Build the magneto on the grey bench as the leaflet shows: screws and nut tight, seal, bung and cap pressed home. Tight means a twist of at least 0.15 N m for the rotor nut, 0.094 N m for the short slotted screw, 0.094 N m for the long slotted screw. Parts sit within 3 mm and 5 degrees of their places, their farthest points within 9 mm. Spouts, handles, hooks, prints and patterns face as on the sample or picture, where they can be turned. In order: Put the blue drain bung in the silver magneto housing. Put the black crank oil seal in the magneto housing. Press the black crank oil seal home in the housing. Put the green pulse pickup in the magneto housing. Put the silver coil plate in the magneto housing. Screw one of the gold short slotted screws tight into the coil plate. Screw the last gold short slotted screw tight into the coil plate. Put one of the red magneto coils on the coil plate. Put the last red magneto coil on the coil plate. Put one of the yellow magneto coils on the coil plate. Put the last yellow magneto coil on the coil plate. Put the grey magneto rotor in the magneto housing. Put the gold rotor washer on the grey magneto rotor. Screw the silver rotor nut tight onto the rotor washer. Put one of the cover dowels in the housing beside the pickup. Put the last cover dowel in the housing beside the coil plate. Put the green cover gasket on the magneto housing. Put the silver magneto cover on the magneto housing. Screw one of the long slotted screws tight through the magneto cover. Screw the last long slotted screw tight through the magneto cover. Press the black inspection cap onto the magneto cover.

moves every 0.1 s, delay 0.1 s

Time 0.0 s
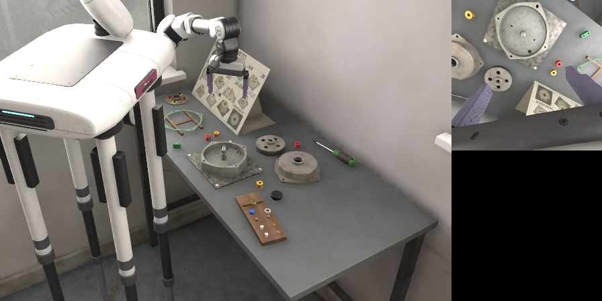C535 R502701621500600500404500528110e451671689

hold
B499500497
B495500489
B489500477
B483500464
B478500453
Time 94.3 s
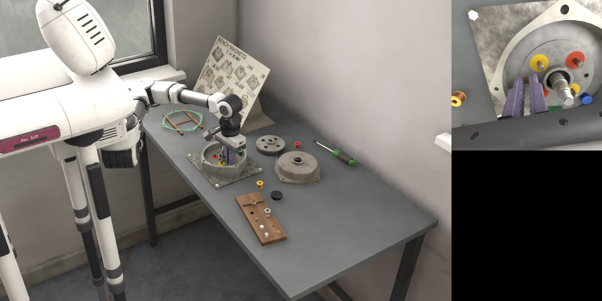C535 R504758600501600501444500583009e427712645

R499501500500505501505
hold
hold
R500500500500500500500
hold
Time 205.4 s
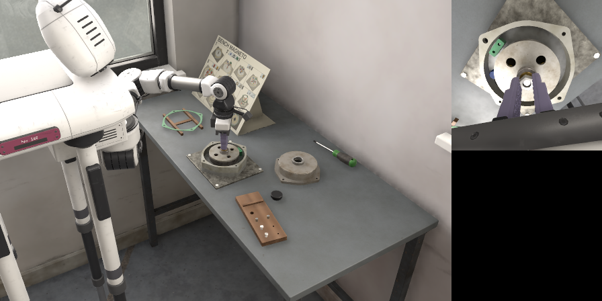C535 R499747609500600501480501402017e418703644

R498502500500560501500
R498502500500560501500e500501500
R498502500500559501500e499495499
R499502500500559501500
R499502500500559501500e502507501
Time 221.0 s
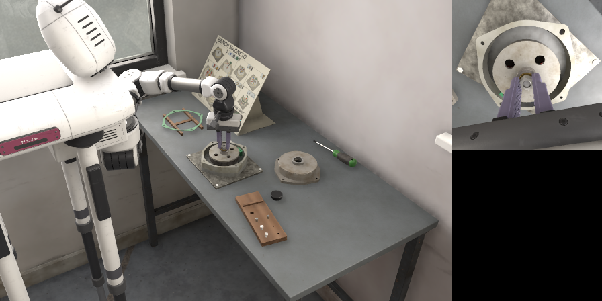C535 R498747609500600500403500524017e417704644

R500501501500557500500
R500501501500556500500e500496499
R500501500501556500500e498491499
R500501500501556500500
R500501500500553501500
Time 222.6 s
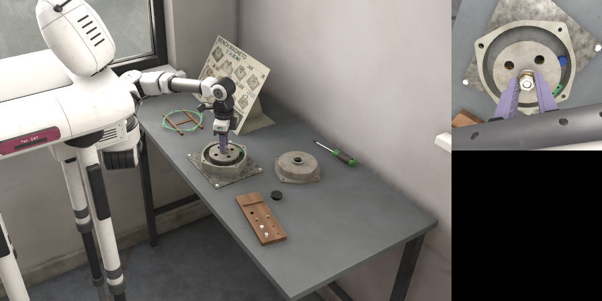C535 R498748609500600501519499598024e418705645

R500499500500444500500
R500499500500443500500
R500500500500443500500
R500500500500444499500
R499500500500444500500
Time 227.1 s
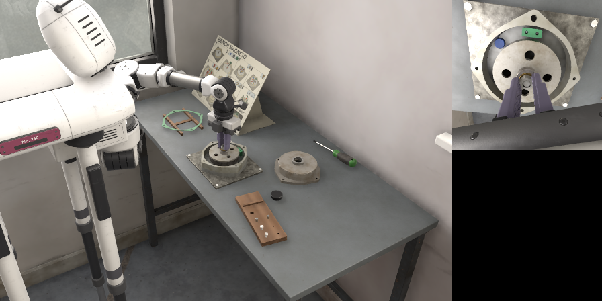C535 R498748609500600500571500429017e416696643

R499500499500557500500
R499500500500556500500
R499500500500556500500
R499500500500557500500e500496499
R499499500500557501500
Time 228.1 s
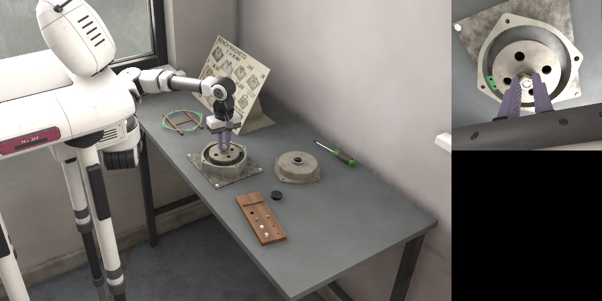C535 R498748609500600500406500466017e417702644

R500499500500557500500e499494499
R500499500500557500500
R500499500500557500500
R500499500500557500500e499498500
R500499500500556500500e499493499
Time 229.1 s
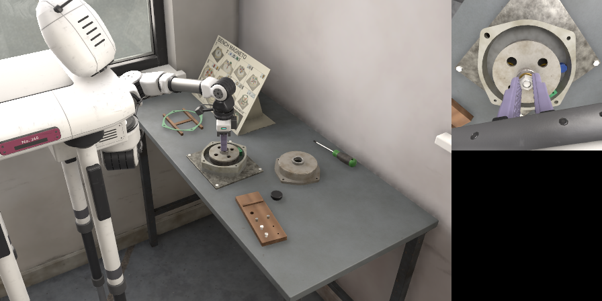C535 R498748609500600500507500600017e418706645

R500499499500505500507
hold
hold
R500499500
hold
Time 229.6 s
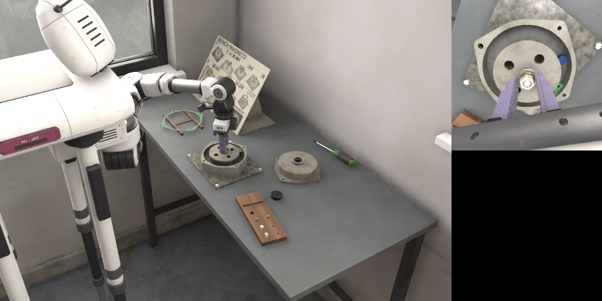C535 R498748609500600500522500597025e418707645

hold
hold
R500500500500478500500
R500500500500455500500
R500500500500444500500
R499500500500444500500
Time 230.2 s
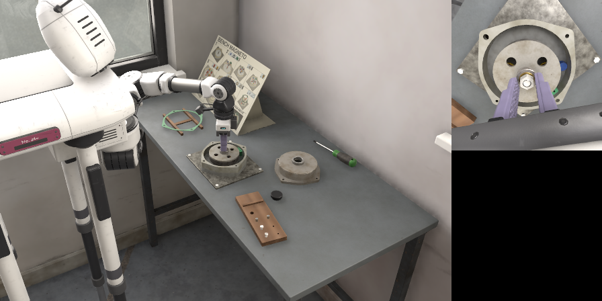C535 R498748609500600500493500600024e418705645

R500500500500443500500
R500500501500443500500
R500500500500443500500
R499500500500444500500
R500500500500444500500
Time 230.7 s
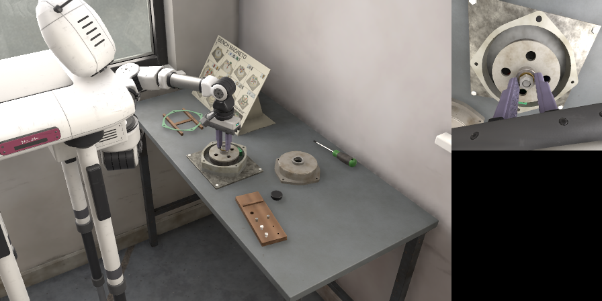C535 R498748609500600501412499547024e416697643

R500500500500444500500
R500500501500443500500
R500500500500443499500
R500499500500443499500
R500500500500444500500e500488496
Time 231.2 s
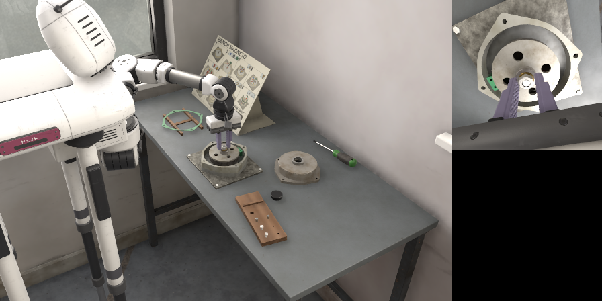C535 R498748609500600501413500451024e415688641

R500500500500444500500e500496499
R500500500500444500500e500499500
R500500500500443500500e500503501
R500500500500443500500e500498499
R500500500500444500500e500506502
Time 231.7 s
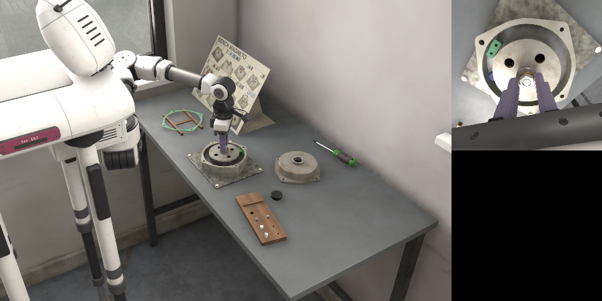C535 R498748609500600501494501400024e414685640

R500499500500444500500
R500500500500444500500e500497499
R500500500501443500500e500502501
R500500500501443500500
R500500500500443500500e500503501
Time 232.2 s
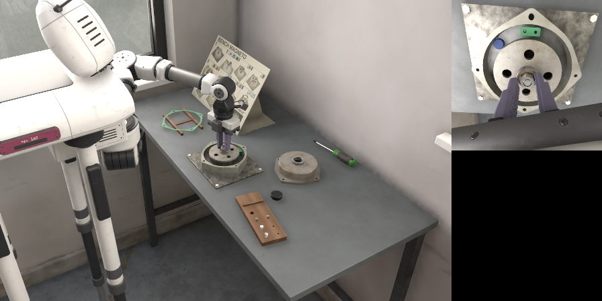C535 R498748609500600501580501441024e414685640

R500500500500444500500e499502501
R500500500500447499500
R500500500500464500500
R500500500500483500500
hold
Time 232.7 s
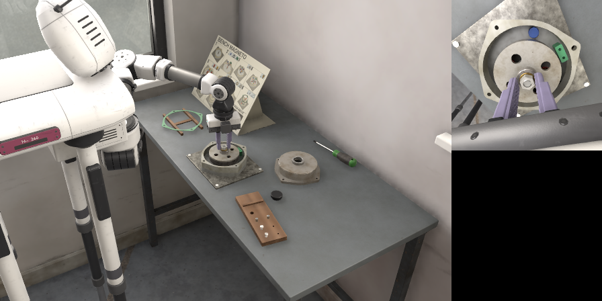C535 R498747609500600501597500526024e414683639

hold
hold
R500500500500500500475
hold
hold
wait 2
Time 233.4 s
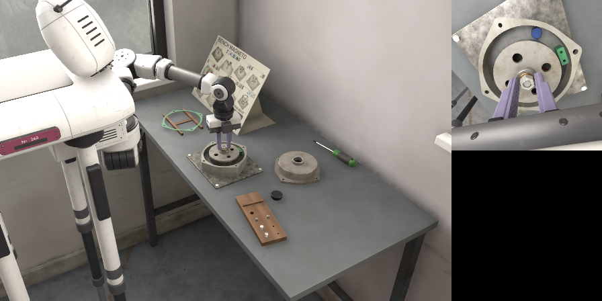C535 R498748609500600501595500530022e414683639

hold
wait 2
R499500500500522500500
R499500500500544500500
R499500499500556500500
R499500499500557501500
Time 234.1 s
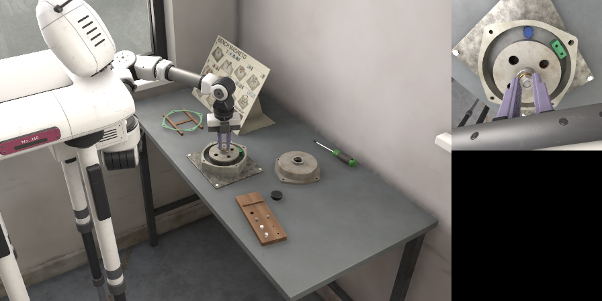C535 R498748609500600501600500501017e414685640

R499500499500557501500e504520506
R499500499500557500500
R499500499500557500500
R499500499500557501500
R499500499500557501500
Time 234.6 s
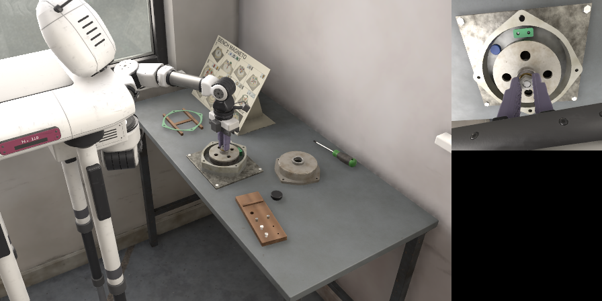C535 R498748609500600501555501417017e416695643

R499500499500558501500
R499500500500558501500e505518503
R499500500500557501500
R499500500500557501500e501500500
R499500500500557500500
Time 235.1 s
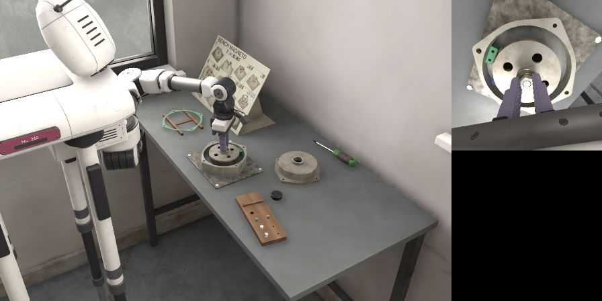C535 R498748609500600501459501409017e417703644

R499500500500556501500
R499500500500556501500e501505501
R499500500500556501500e498491499
R499500500500556500500
R499500500500556501500
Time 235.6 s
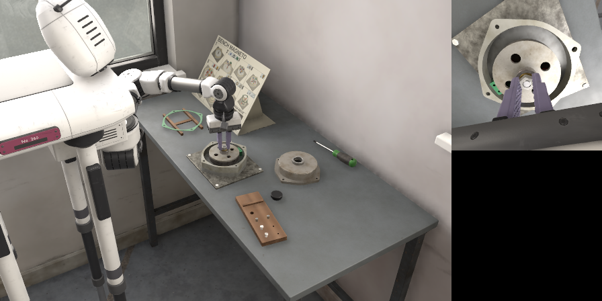C535 R498748609500600501401500485017e417703644

R499500500500557501500e499497500
R500500500500557501500e500492499
R500500500500556501500
R500500500500556501500e503507501
R500500500500557500500e499495499
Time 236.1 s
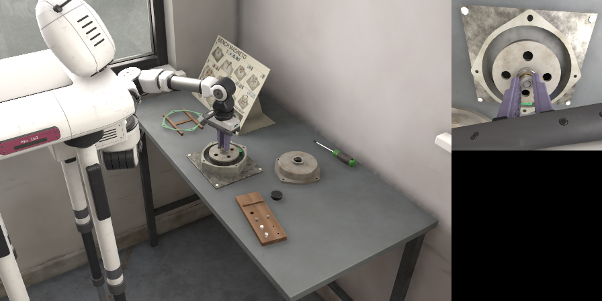C535 R498748609500600501434499575017e417703644

R500500500500557500500
R500500500500553500500
R500500500500536500500
R500500500500517500510
R500500500500505500507
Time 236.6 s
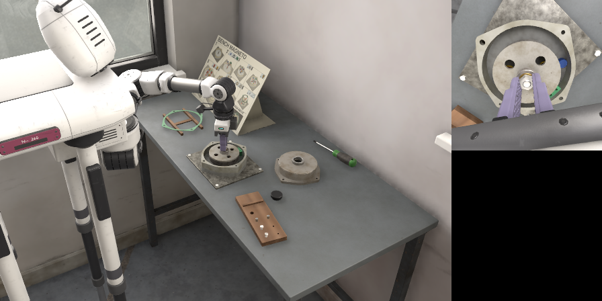C535 R498748609500600501517499599017e417704645

hold
hold
hold
hold
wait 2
R500500500500477500500
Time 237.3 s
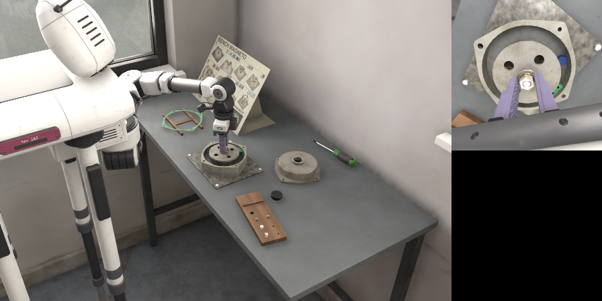C535 R498748609500600501521499598024e417705645

R500500500500454500500
R500500500500442500500
R500500500500441500500
R500500500500441500500
R500500500500441500500
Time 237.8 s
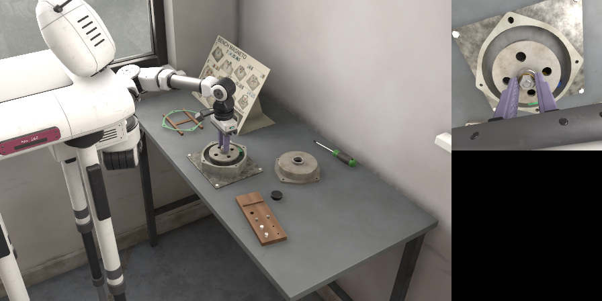C535 R498748609500600501442499582024e417699644

R500500500500441499500
R500500500500441499500e496480495
R500500500500441500500
R500500500500442500500
R500500500500442500500
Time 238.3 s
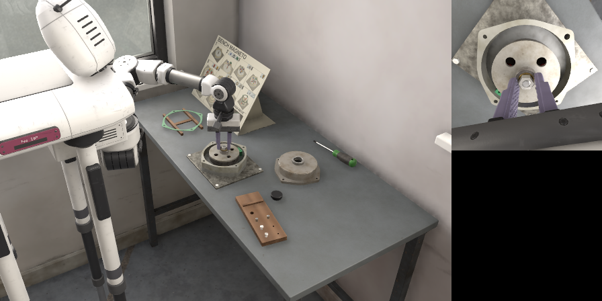C535 R498748609499600501400500491024e415690642

R500500500500441499500e498490496
R500499501500441499500e498498499
R500500500500441500500e499499500
R500500500500441500500e500502501
R500500500500442500500
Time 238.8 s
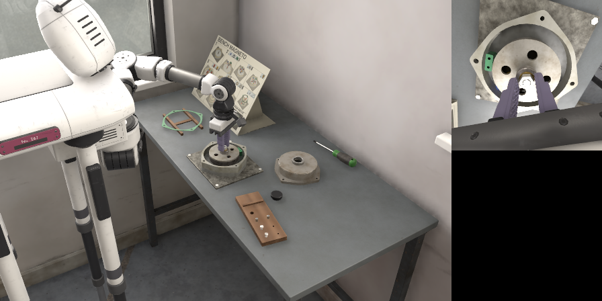C535 R498748609499600501457500410024e414685640

R500500500500442500500e499503501
R500499500500441500500e500500500
R500500500500441499500e500504501
R500500500501445500500e500502501
R500500500500463500500
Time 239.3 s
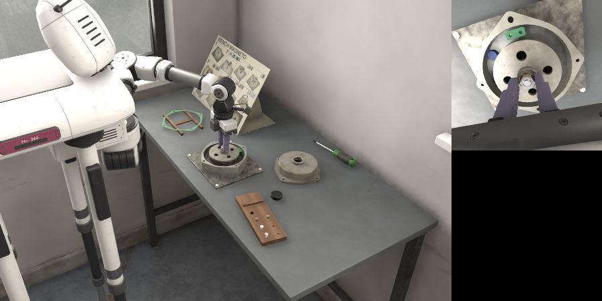C535 R498748609500600501556500417024e414685640

R501500500500483500500
R500500500500495500500
hold
hold
R500500500500500500475
hold
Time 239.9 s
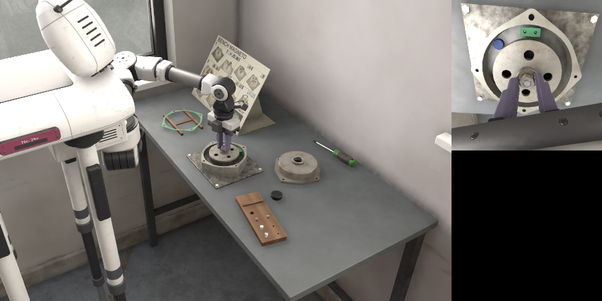C535 R498748609500600501574501433024e414685640

hold
hold
hold
hold
R500500500500521500500
R500500500500541500500
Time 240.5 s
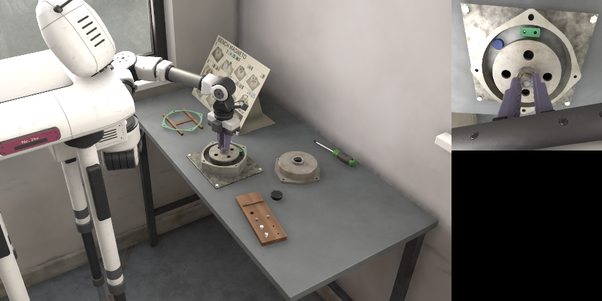C535 R498748609500600500573501432017e414685640

R500500500500551500500
R500500500500552500500
R500500500500552500500
R500500500500552500500
R500500500500552500500
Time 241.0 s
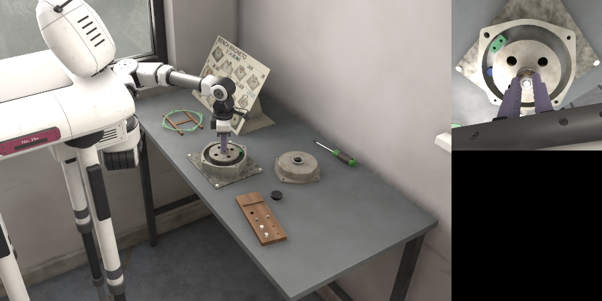C535 R498748609500600501492501400017e415693642

R500500500500552500500
R500500500500553500500
R500500500500551501500
R500500499500535501500
R500500499500517500500
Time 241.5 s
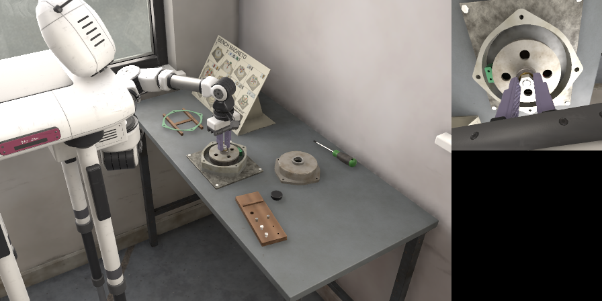C535 R498748609500600501418500442021e417700644

hold
hold
R499500500500500500510
R499500500500500500505
hold
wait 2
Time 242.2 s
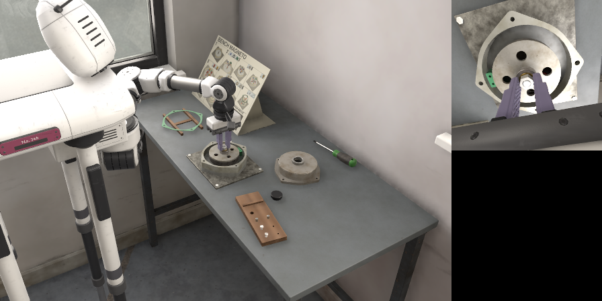C535 R498748609500600501414501449020e417701644

hold
hold
hold
R501493500
R501487498
R504480487
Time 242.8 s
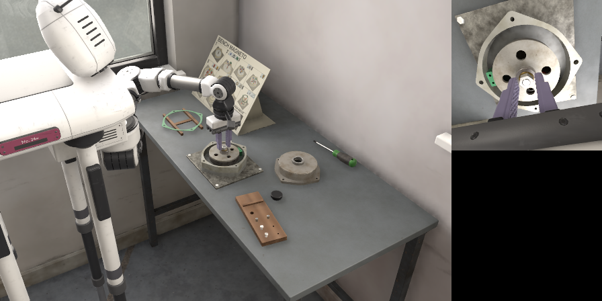C535 R498746609500600501414501449025e417701644

R509479475
R514484461
R516493452499500501492
R517499447e547491493
R518500447500500500500e549491490
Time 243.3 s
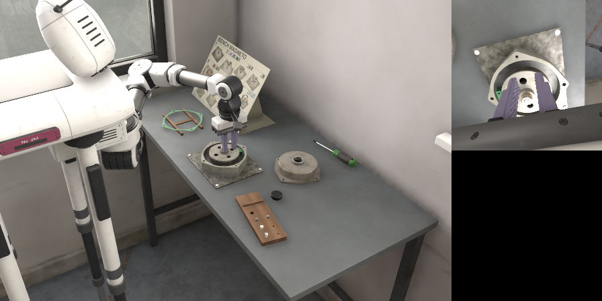C535 R504739591499600501414500449025e429694642

R518500447
R518500447
R518500447
R518500447
R518500448
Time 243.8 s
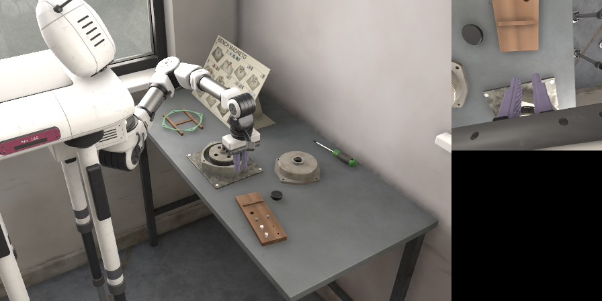C535 R513739564500600501414500449017e454688634

R518501448
R517501449
R516504452
R514510461
R510517470
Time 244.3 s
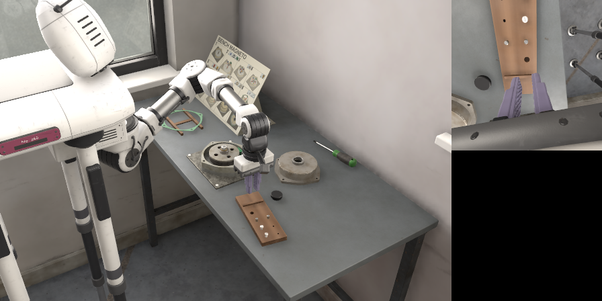C535 R521740538499600501414500449017e477684618

R507524480
R504528487
R502525494
R500519498
R500510500
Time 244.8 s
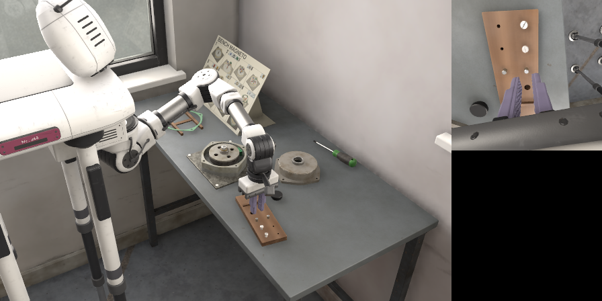C535 R524752530500600501414500449017e486688611

hold
hold
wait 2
R500504500
R500509499
R500513499
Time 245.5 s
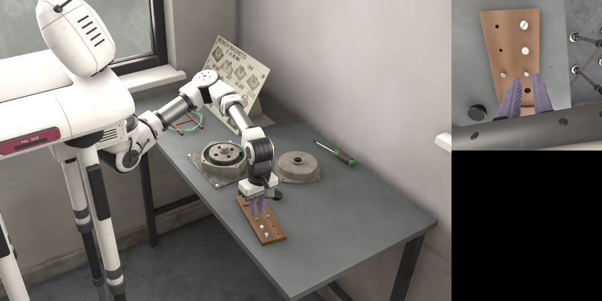C535 R524754530500600501414500449017e486689611

R500513499
R501511500
R500508500
R500505500
R500502500
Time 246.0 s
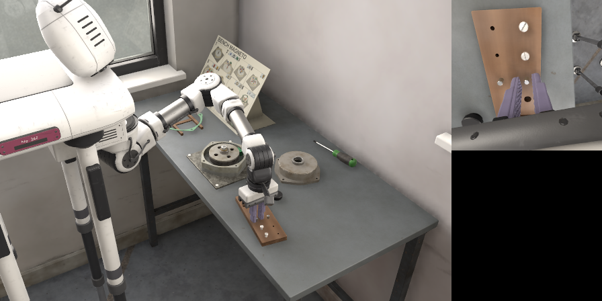C535 R524760530500600501414500449017e487692611

hold
R500500501500500500483
hold
R500500500
hold
hold
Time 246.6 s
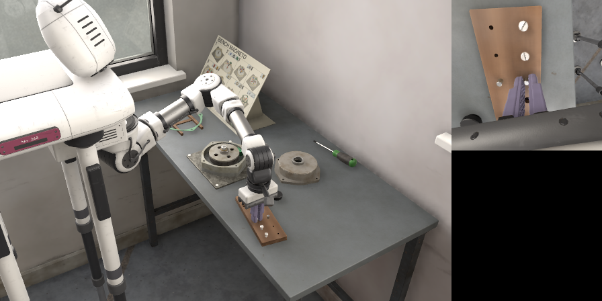C535 R524761530500600501414500449007e487692611

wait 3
R500495500
R500487500
R500474501
R500463505
R499460518
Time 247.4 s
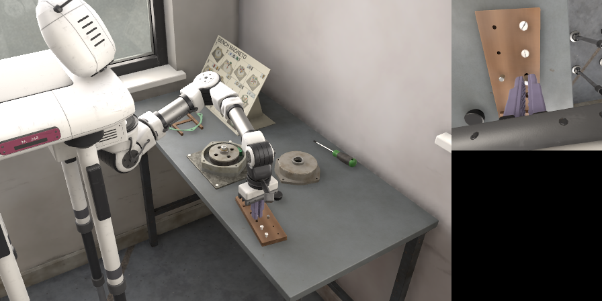C535 R524755530500600501414500449006e486689611

R497465533
R495478546
R494490552
R494498555
R494500556
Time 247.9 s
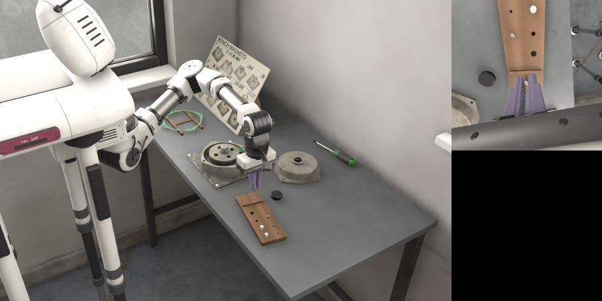C535 R523741548500600500414500449006e473685622

R494501556
R494501556e462512523
R495500556
R495500556
R495500556
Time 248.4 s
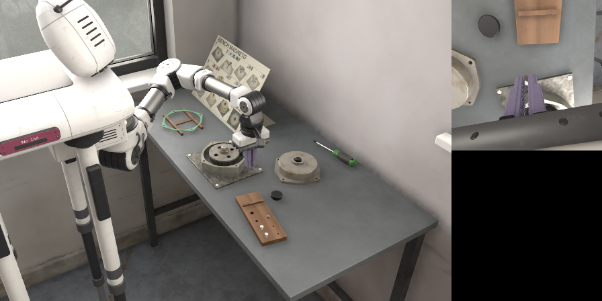C535 R520741576500600500414500449006e453690635

R494500556
R494500555
R494500553
R495503546
R496506538
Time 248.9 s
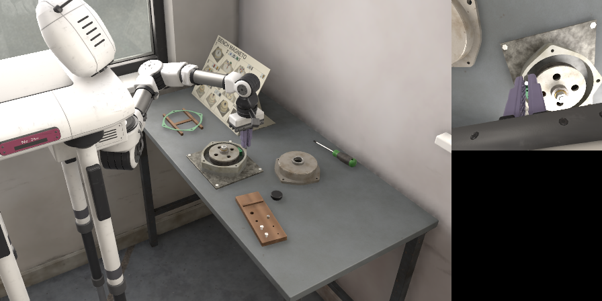C535 R517741605500600500414500449006e436694641

R498512529
R498517523
R499519514
R499516507
R500509501
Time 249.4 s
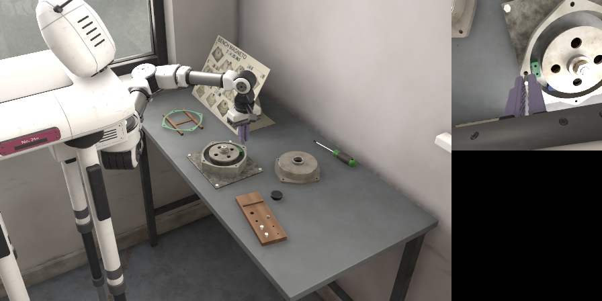C535 R516748619499600500414500449006e430698643

hold
R500500499
R500500500
hold
R501501499
R501503498
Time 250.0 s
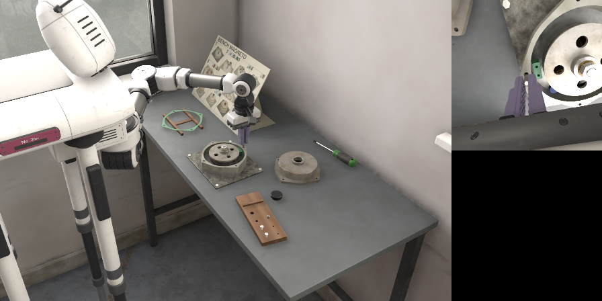C535 R516750620499600501414500449006e430700643

R500506499
R500508500
R500509500
R500510500
R499509500
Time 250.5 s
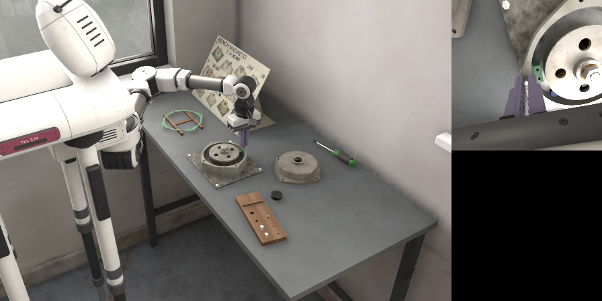C535 R516752619500600501414500449006e430701643

hold
hold
R499504500
R499501500
hold
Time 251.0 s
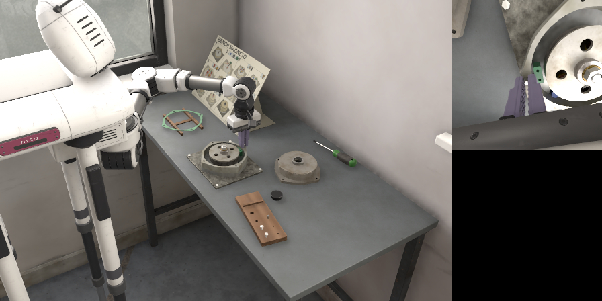C535 R516753619500600501414501449006e430701644

R499500500500500500510
R499500500500499500507
hold
hold
hold
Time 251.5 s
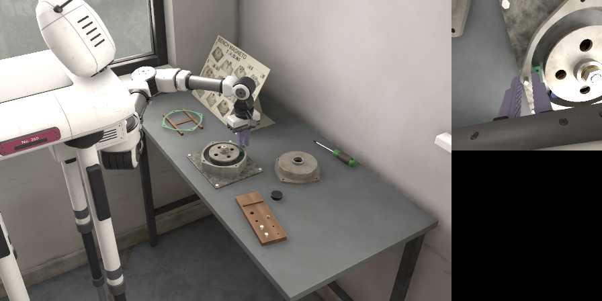C535 R516753619500600501415500448013e430701644

R501497500
R501493500
R500492500
R500493500
R500496500
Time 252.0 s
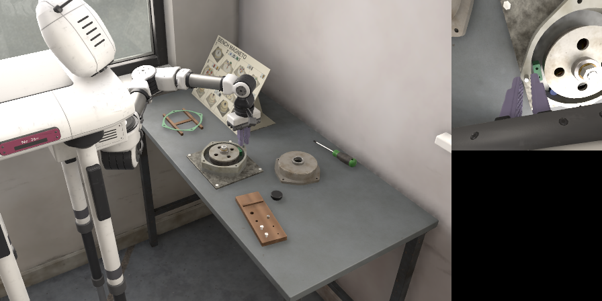C535 R516750619500600501414500448013e430700643

R500498500
hold
R500500500500500500487
hold
hold
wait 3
